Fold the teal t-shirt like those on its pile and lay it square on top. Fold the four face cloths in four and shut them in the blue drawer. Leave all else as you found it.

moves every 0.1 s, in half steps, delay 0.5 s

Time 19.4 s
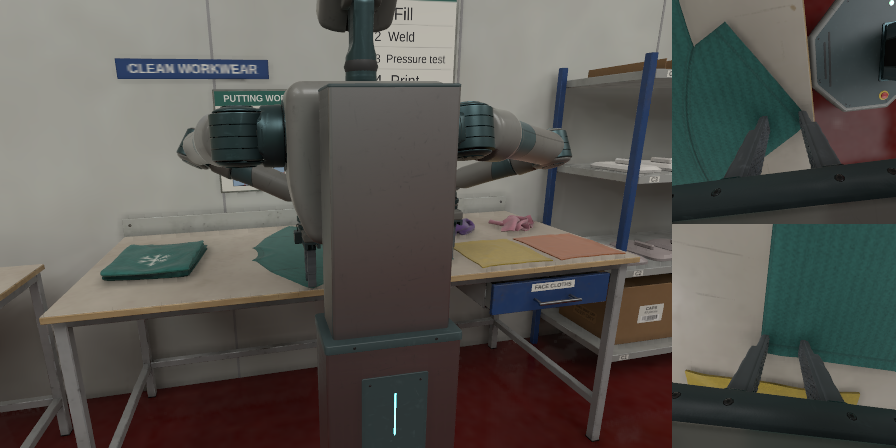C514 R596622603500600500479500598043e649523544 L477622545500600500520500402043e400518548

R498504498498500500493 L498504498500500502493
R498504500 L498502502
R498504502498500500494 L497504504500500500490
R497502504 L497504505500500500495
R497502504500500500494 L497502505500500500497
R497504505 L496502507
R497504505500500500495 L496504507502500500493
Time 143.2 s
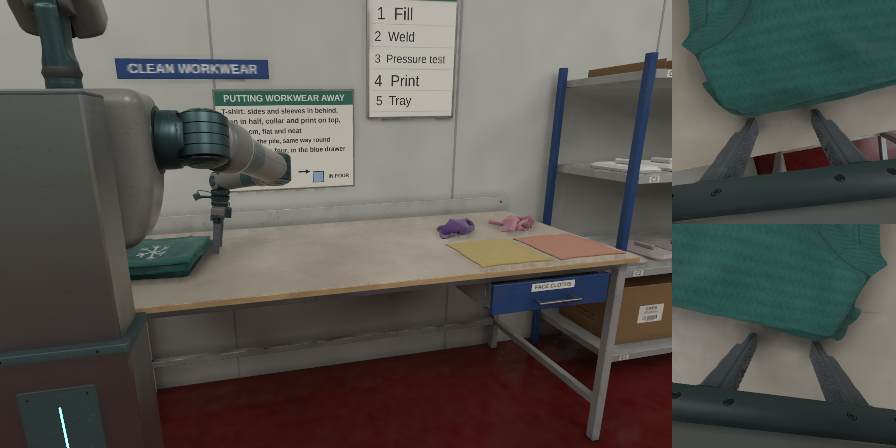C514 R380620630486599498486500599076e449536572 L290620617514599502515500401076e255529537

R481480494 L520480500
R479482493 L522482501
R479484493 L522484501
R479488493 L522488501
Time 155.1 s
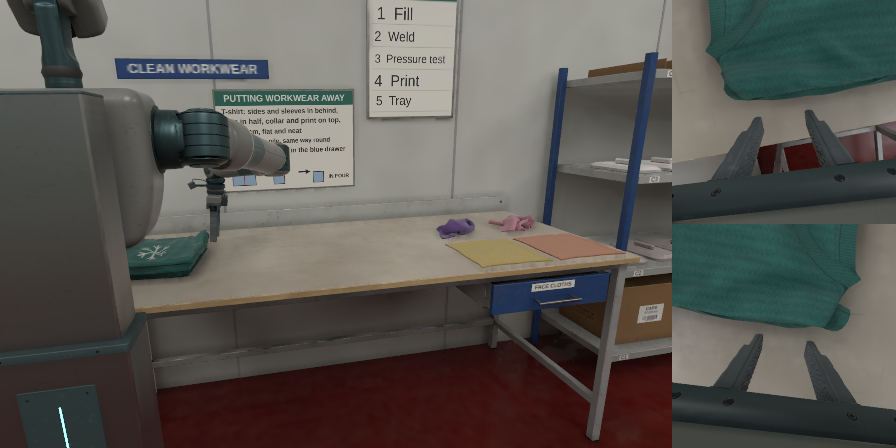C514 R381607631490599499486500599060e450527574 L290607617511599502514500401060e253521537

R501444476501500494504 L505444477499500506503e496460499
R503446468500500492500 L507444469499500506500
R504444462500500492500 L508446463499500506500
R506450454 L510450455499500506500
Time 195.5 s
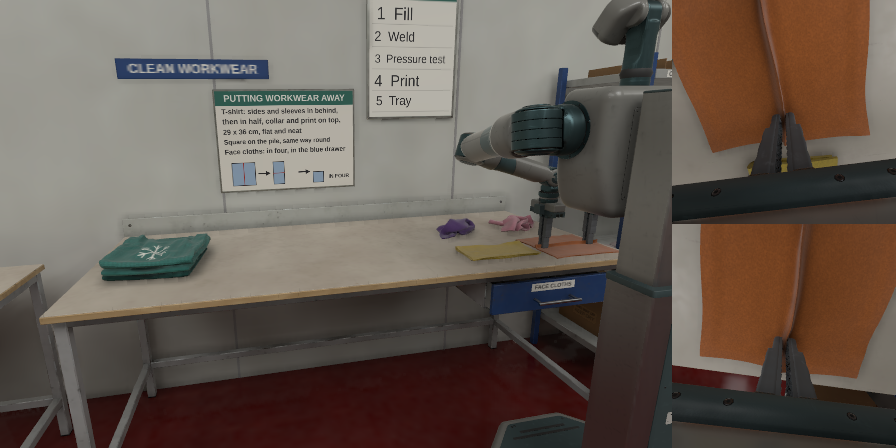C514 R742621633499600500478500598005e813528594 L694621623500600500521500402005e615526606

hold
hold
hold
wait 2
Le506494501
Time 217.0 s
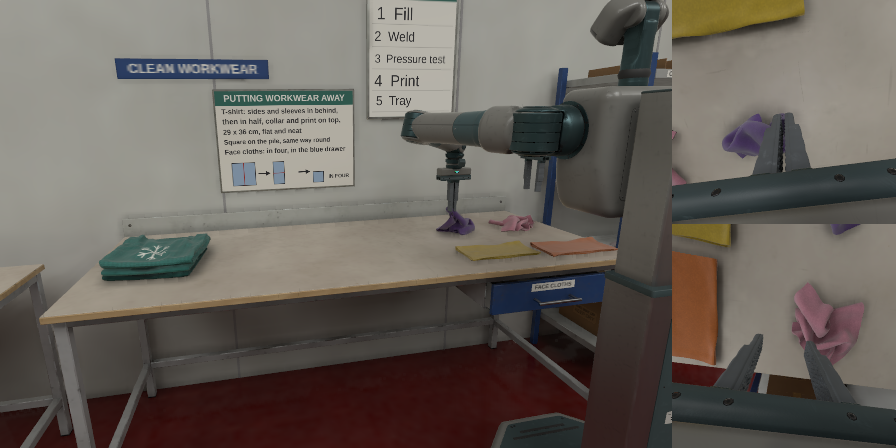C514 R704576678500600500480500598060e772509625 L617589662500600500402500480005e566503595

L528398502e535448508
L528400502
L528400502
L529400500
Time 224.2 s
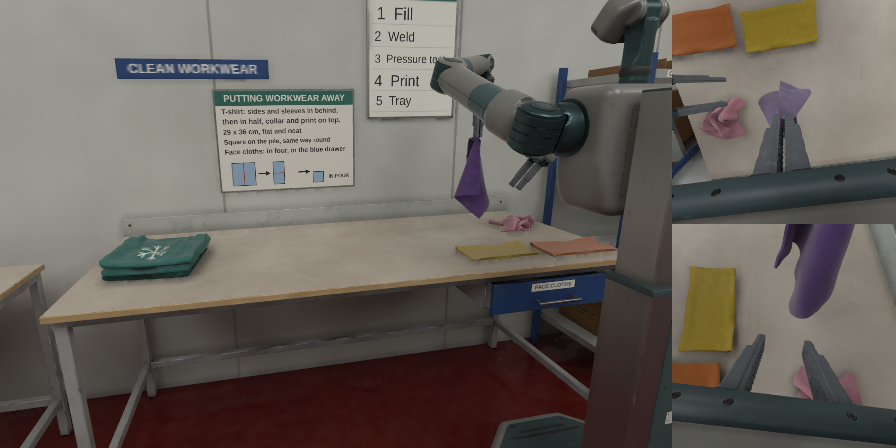C514 R677570663436577503500495600054e792526613 L639519664500600499402500480005e589467596

R459486473499508533497
R466488478498506526500
R475492484498504518500
R484494488500502510500
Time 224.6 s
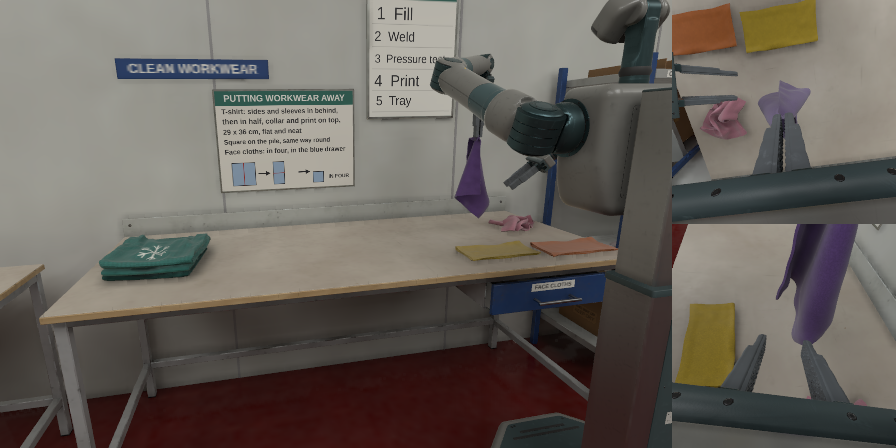C514 R668568658421560506506497600051e795534609 L639519664500600499402500480005e589467596

hold
hold
R498498498
Re498500502
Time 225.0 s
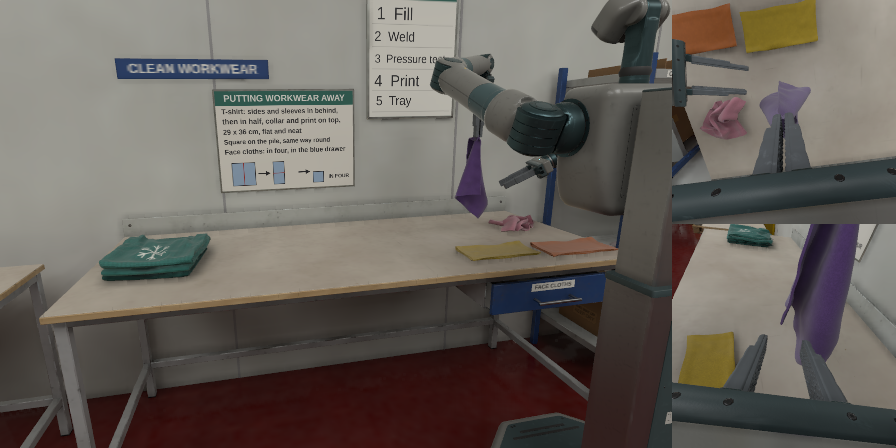C514 R662566655411545510511500599048e795541606 L639519664500600499402500480005e589467596

hold
hold
R498498498500500500500
hold
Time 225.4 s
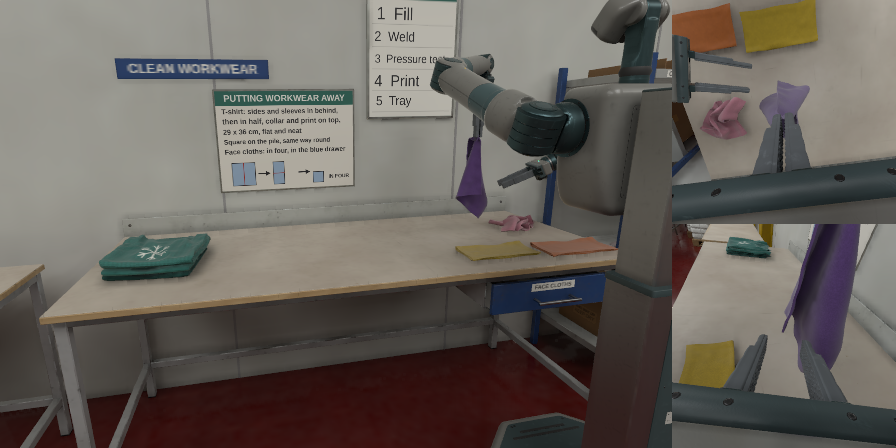C514 R661565654410543510511500599048e796541605 L639519664500600499402500480005e589467596

hold
hold
hold
hold
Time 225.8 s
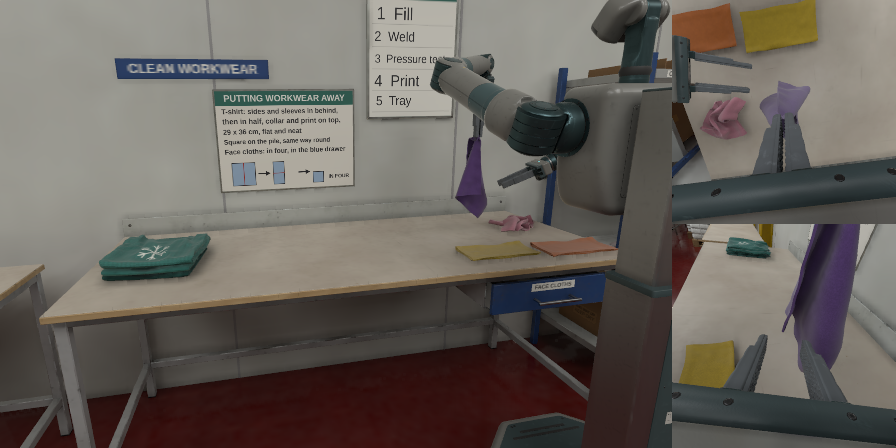C514 R661565654410543510511500599048e796541605 L639519664500600499402500480005e589467596

hold
hold
hold
hold
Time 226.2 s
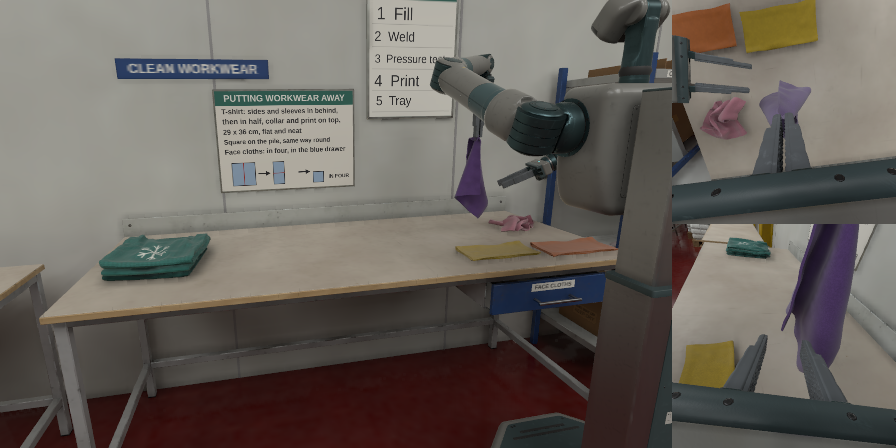C514 R661565654410542510511500599048e796541605 L639519664500600499402500480005e589467596

hold
hold
hold
hold
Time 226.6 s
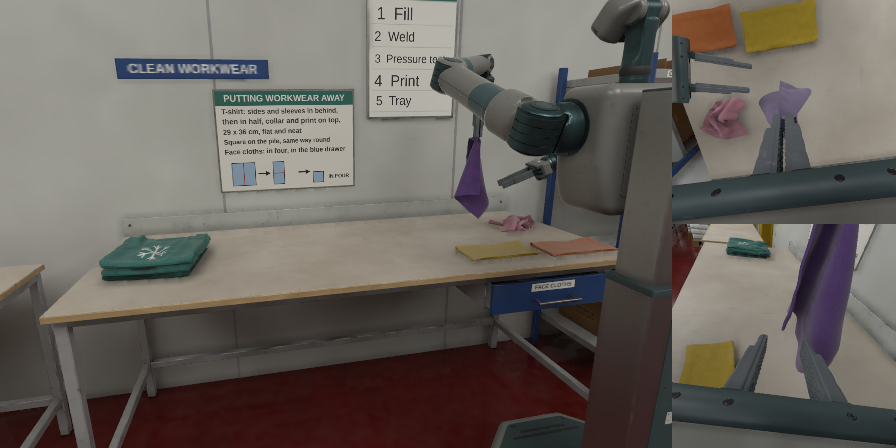C514 R661565654410542510511500599048e796541605 L639519664500600499402500480005e589467596

R497498497
R491500496
R484502499
R472504498
R463506500
R453510500
R447512501500500500497e456508525
R443512500
R442510502
R440510501
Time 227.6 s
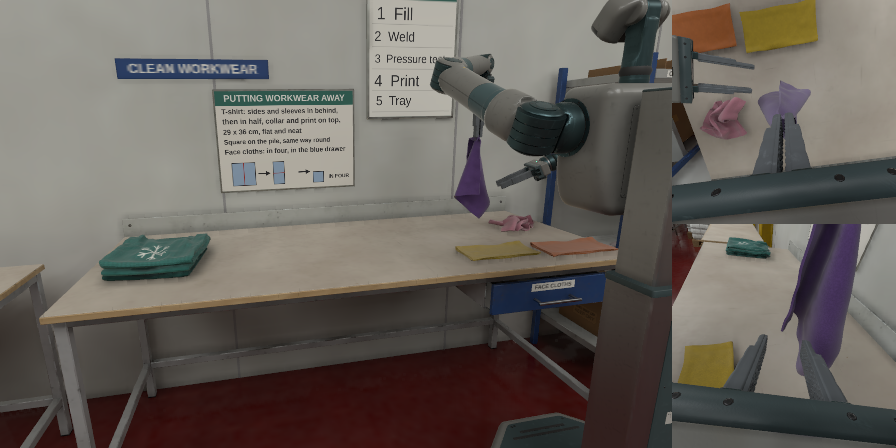C514 R658566654410542510511500599048e793542607 L639519664500600499402500480005e589467596

R442512502
R447512501
R453510500
R461508500
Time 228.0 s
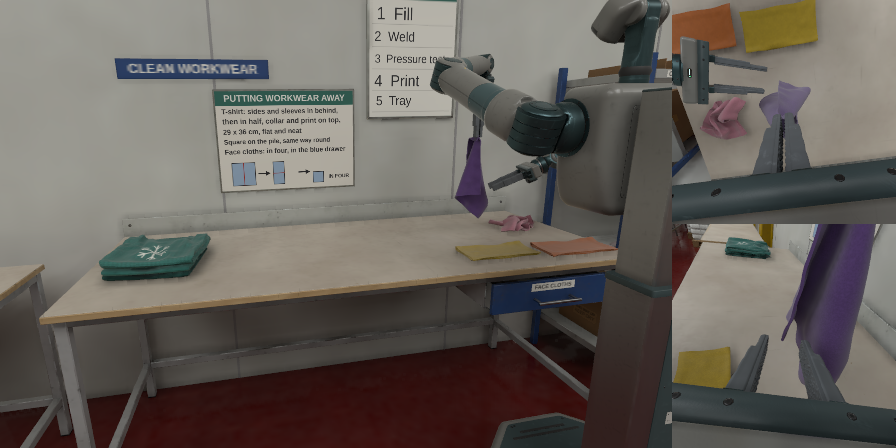C514 R649568655410542510511500599045e785543611 L639519664500600499402500480005e589467596

R471504500
R482502498
hold
hold
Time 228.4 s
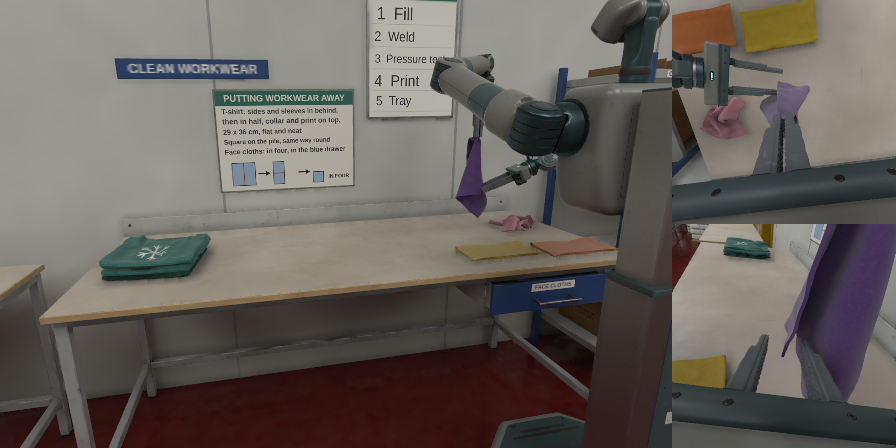C514 R640571656410542510511500599045e777545615 L639519664500600499402500480005e589467596

hold
hold
hold
hold
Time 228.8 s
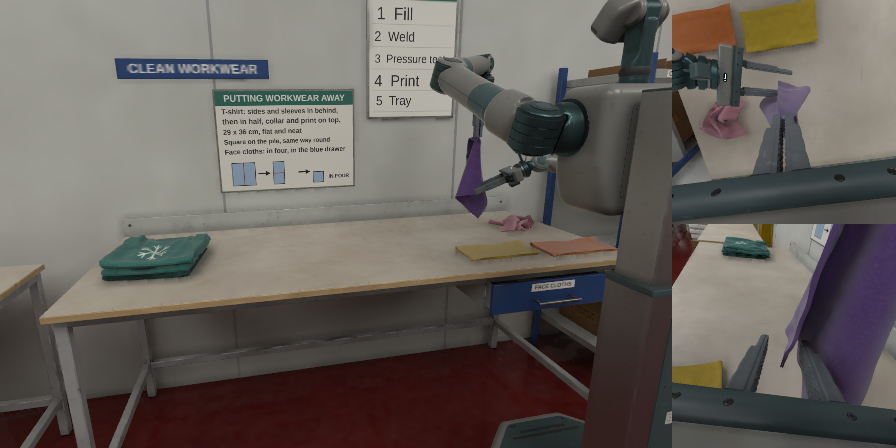C514 R635572656410542510511500599045e774546616 L639519664500600499402500480005e589467596

R498498498500500500495
hold
R499498496500500500495
R499496496
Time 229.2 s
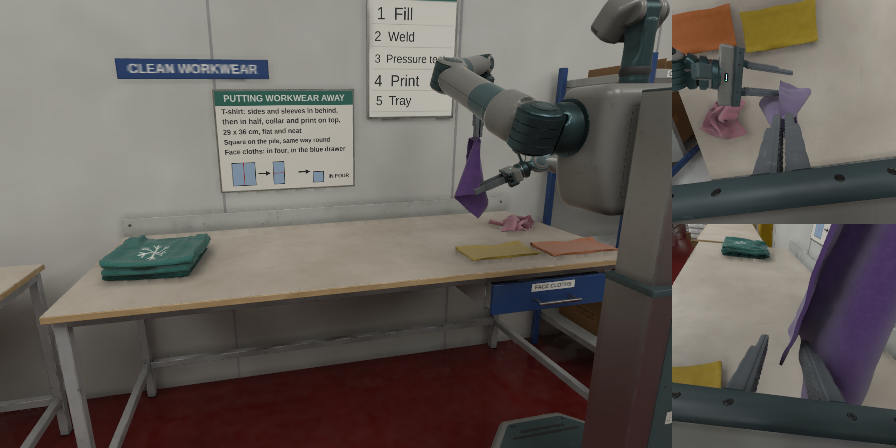C514 R635572656410542510511500599045e774546616 L639519664500600499402500480005e589467596

R501496496500500500495
hold
R500498498502500500495
hold
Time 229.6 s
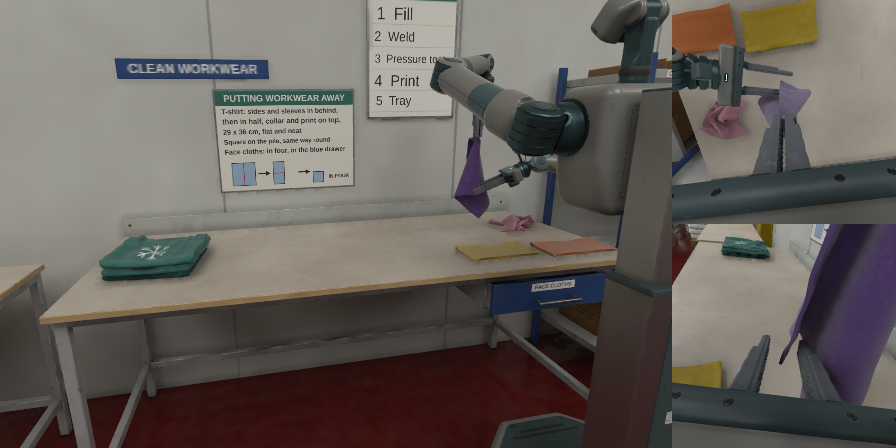C514 R635572656410542510511500599035e774546616 L639519664500600499402500480005e589467596

R498498498500500500497
R499498496500500500500
R499498496500500500495
hold
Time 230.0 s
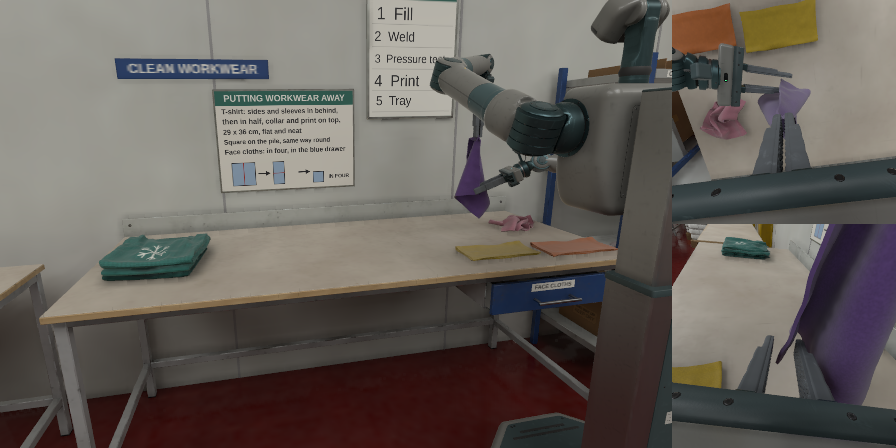C514 R635572656410542510511500599025e774546616 L639519664500600499402500480005e589467596

R498498498500500500495
hold
R498498498500500500497
hold
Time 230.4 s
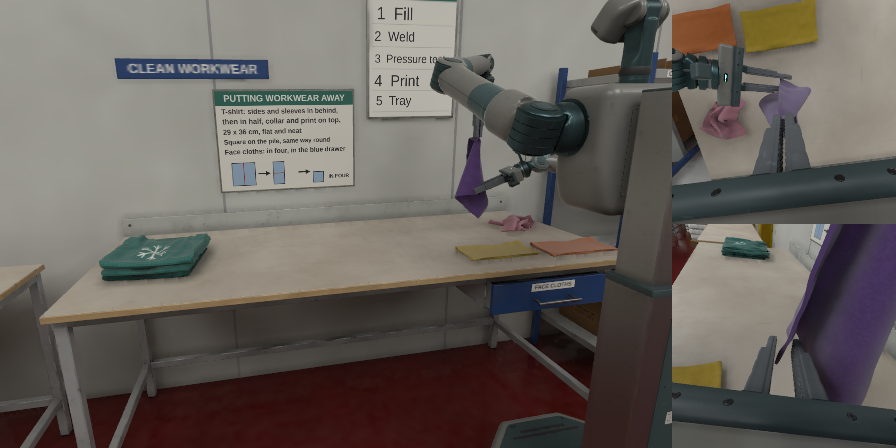C514 R635572656410542510511500599017e774546616 L639519664500600499402500480005e589467596

R499498496500500500497
hold
hold
hold
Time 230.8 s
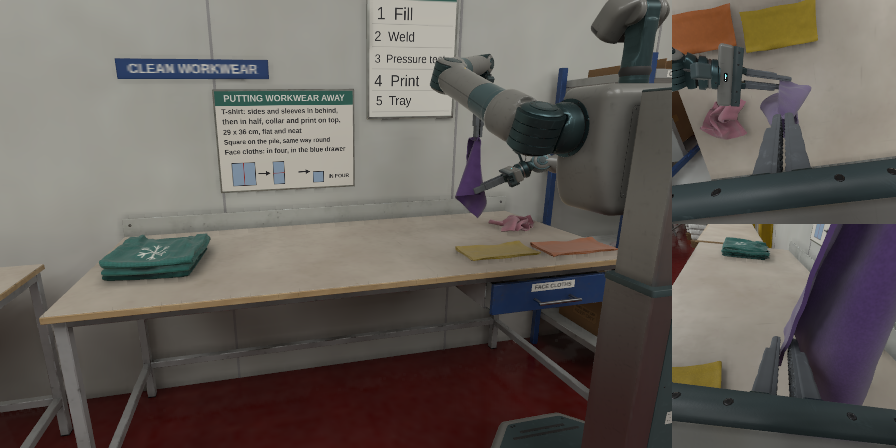C514 R635572656410542510511500599008e774546616 L639519664500600499402500480005e589467596

R498496498500500500497
hold
hold
R498498498502500500505
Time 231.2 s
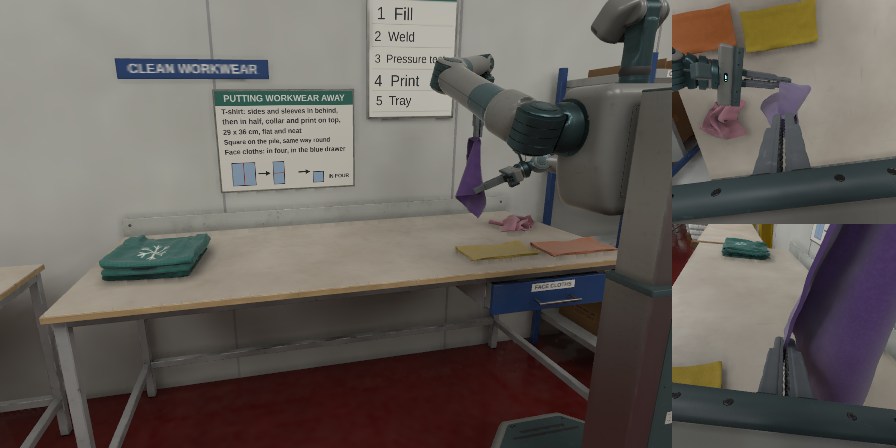C514 R635572656410542510511500599004e774546616 L639519664500600499402500480005e589467596

hold
hold
hold
hold
hold
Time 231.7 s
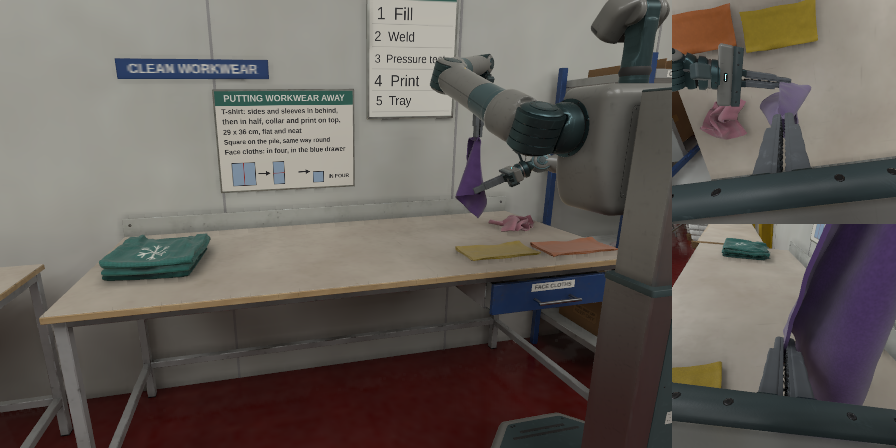C514 R635571656410542510511500599003e774546616 L639519664500600499402500480005e589467596

hold
hold
hold
R508498502499500496500 L493502496
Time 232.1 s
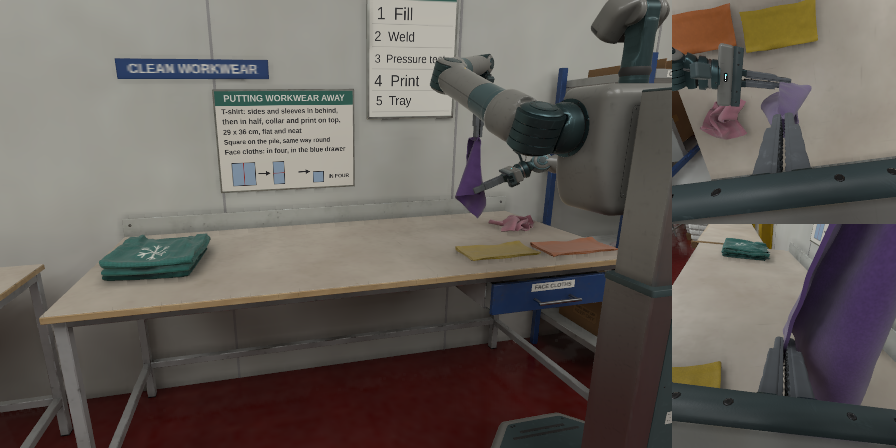C514 R635572656410542510511500599003e774547616 L639519664500600499402500480005e589467596

R517496508500498492500 L484504499
R529496517501496484500 L471510500
R538494523505494479500e503458515 L463514502
R545492530506492475500e500448518 L452520502500498498500
R548490535504492470500 L446524505
R543488538505492468500 L445526507502498500500
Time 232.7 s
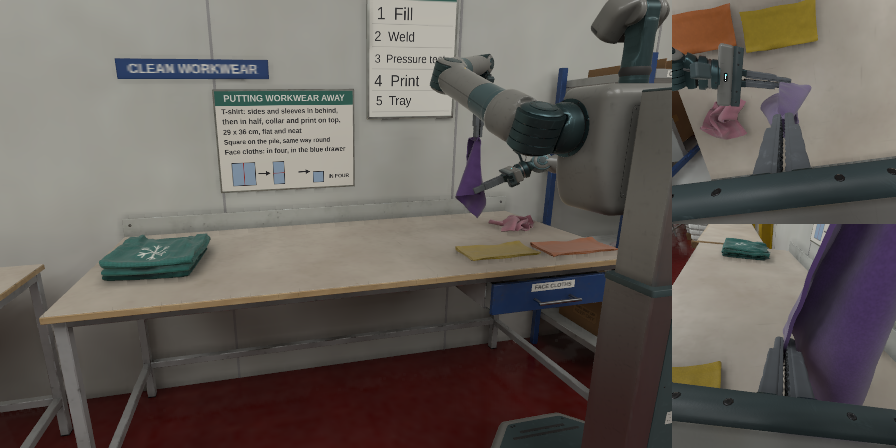C514 R636572657410542510511500599003e775546616 L638520664500600499402500480005e589468596

R535486538507494467500 L445526508504500501500
R527480537509494467500 L446528511506500501500
R522474538511496468500 L446530513510500502500
R519468537513498468500 L448530513512500503500e465516490
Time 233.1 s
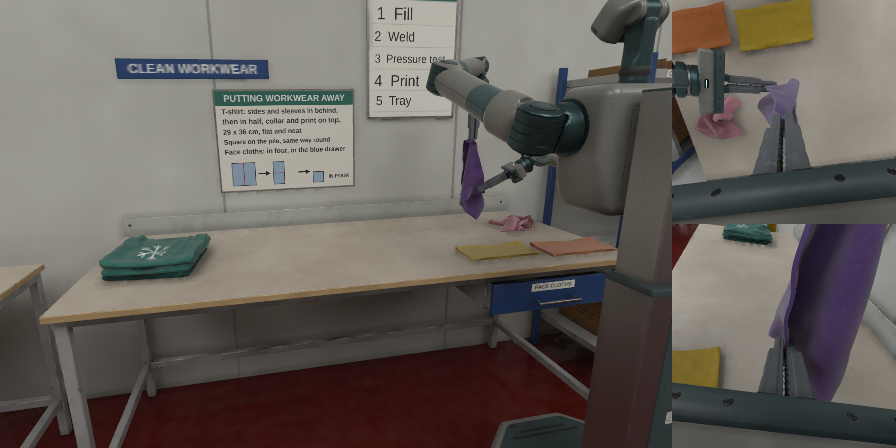C514 R643571661415553508507497600003e776538618 L632522665500600499402500480005e583470595

R517464536515498468500 L448530515514500503500e465514490
R514460538515498468500 L451530516514500503500
R512458537515498468500 L453530518514500503500
R508458539515498468500 L455530521512500503500
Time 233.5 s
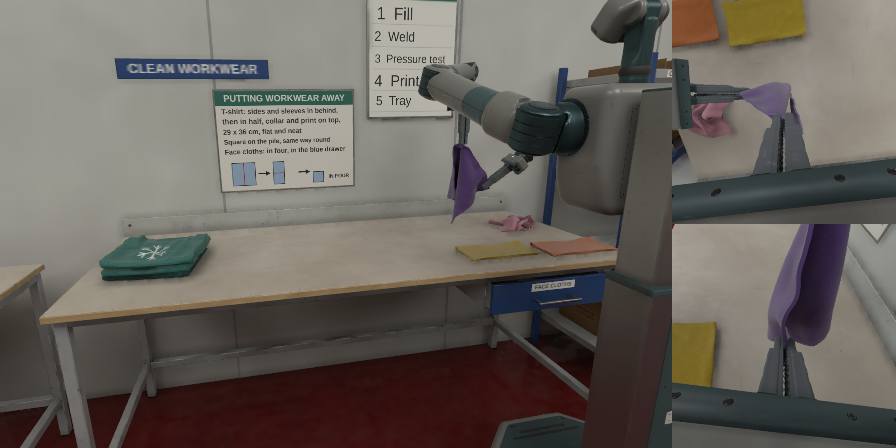C514 R649569668426567507502492600003e772528622 L623527667500600502402500479005e577473594

R506458538515498468500 L456528521512500503500
R502462539515500468500 L462526522514500503500
R498464538517500471500 L464522523516500503500
R496468538519500471500 L468518526518500504500
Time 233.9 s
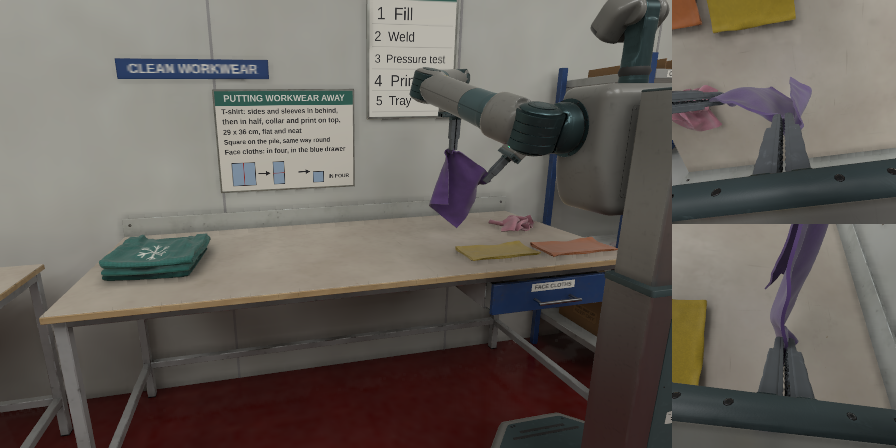C514 R652563675439579511499485599003e766517626 L614533670498600509402500479005e570476591

R495470540519500471500 L470516526518500504500
R493472540519500471500e427450507 L471516529520500504500
R491474541519502471500e428454503 L473516529520500504500
R491474541520502472500e424456502 L475516531520500504500
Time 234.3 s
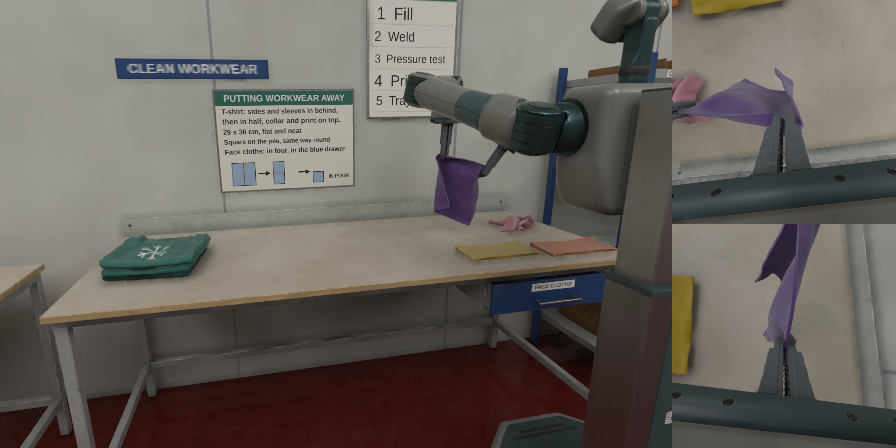C514 R653557682454587518494477597003e756507629 L607538675497599516402500479005e565479590

R489476541520502472500 L477512532520500504500
R490478539520500474500 L481510531520500504500e494508499
R488480534517500477500 L484508527517500506500e498508502
R490484527514500483500 L489504522513500505500
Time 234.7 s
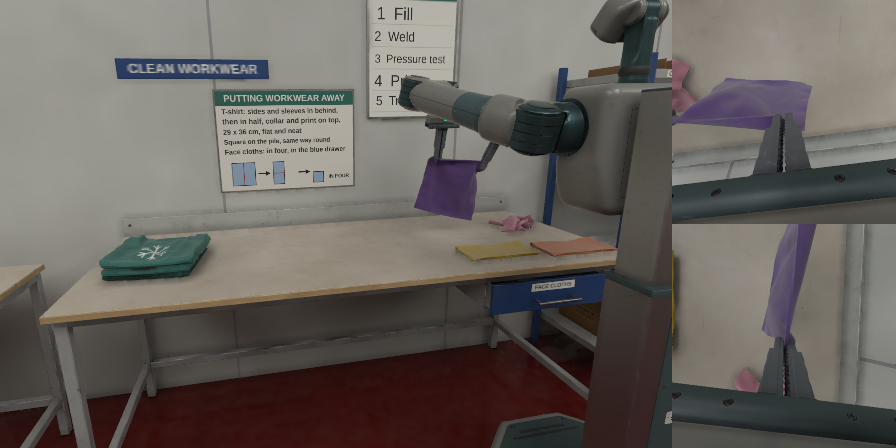C514 R652552689470592526489469595003e746498630 L602541680495596526402501479005e561481588

R492488519511500488500 L493502515509500504500
R496492509 L496500507
R501496504503500497500 L500500502
hold
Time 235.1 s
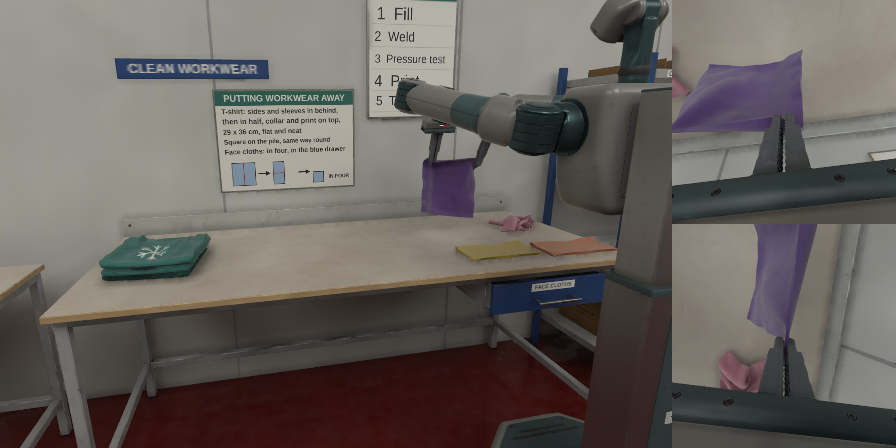C514 R649549696485592536484462591003e734492630 L599544686493593536402501480005e559482587

hold
hold
hold
hold
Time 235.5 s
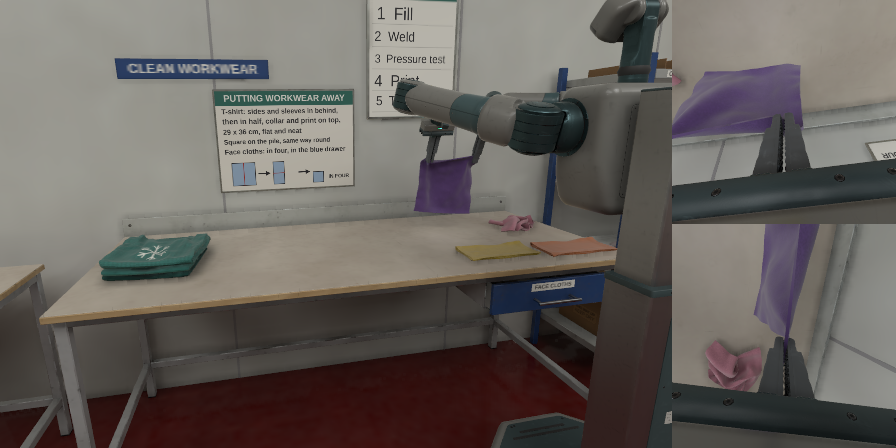C514 R648547699491591541481458589003e729490630 L597545689492591541402500480005e559483587

R503498497
L504498499
hold
hold
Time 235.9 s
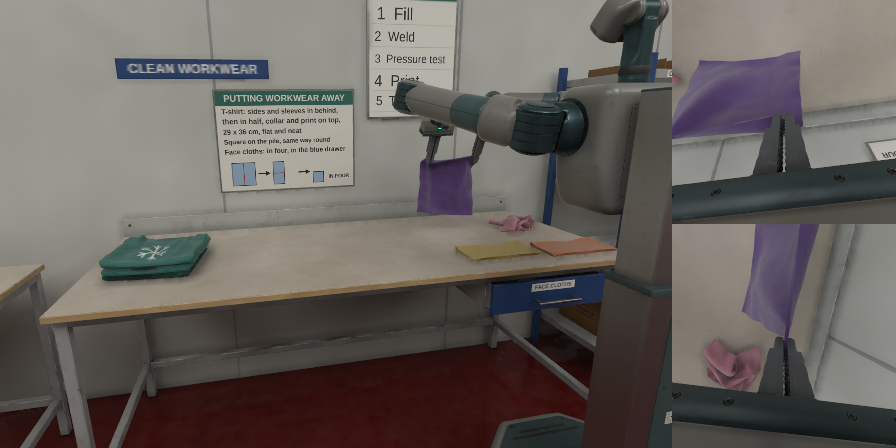C514 R648547699491591541481458589003e728490630 L597545689492591541402500480005e559483587

R503498497
hold
R503498497 L501496496
hold
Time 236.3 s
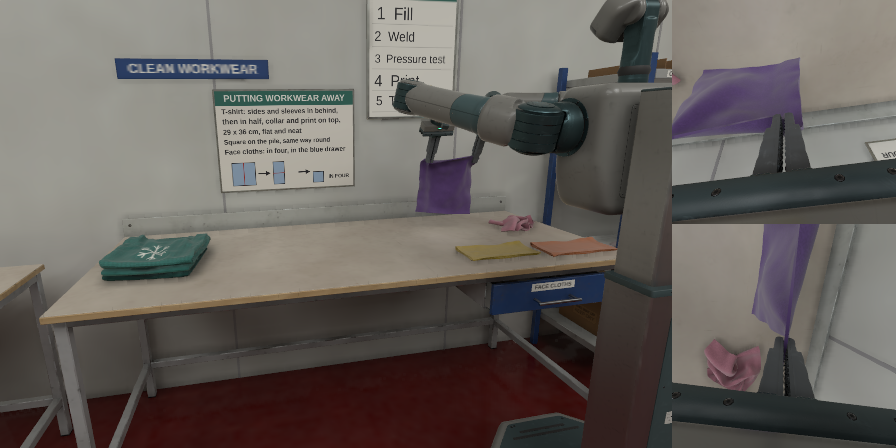C514 R648547699491591541481458589003e729490630 L597545689492591541402500480005e559483587

hold
hold
hold
hold
